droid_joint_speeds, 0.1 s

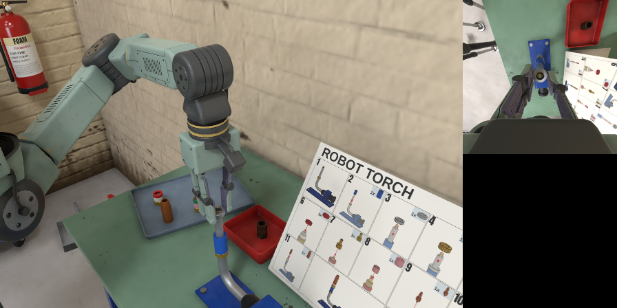R joints -11 112 68 119 60 97 1, 437 -307 237, 0 0 -100, 91 -42 0, 26. Torso joints 617. Base. Camera -3 -650 673, 71 49 -51, 53 -84 -7

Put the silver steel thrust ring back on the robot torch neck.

[0.00, -0.02, 0.03, 0.03, 0.03, -0.03, -0.01, 0.86, 0.000, 0.000, 0.000, 0.00]
